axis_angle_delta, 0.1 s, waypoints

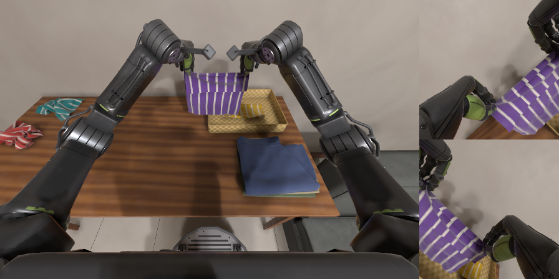R 634 -128 1074, 36 0 -93, 92 16 35, 0, tips 14 36 124, 21 51 125, 4 49 125, -12 47 121, -28 49 109. L 633 72 1078, 37 0 -93, -92 16 -36, 0, tips 16 -38 125, 22 -51 126, 4 -55 125, -13 -47 122, -28 -49 109. Base. Head 0 52. Camera 99 -2 1353, 61 0 -79, 0 -100 0

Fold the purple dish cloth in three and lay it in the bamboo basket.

right position: 0.0 0.0 0.0; rotation: -0.19 0.97 -0.16 0.5; gripper: 0.1; thumb: 0.2 1.8 -0.7; index: 0.0 -0.9 -0.3; middle: 0.0 -0.4 -0.2; ring: -0.1 0.1 0.1; little: 0.0 0.0 0.0
left position: 0.0 0.1 0.0; rotation: -0.25 0.97 0.00 0.6; gripper: 0.0; thumb: 0.1 -1.9 -0.7; index: -0.2 1.0 -0.4; middle: 0.1 0.5 -0.3; ring: 0.0 0.0 0.0; little: 0.0 0.0 0.0
base: -0.1 -11.9 0.0
head: 0.1 -0.1
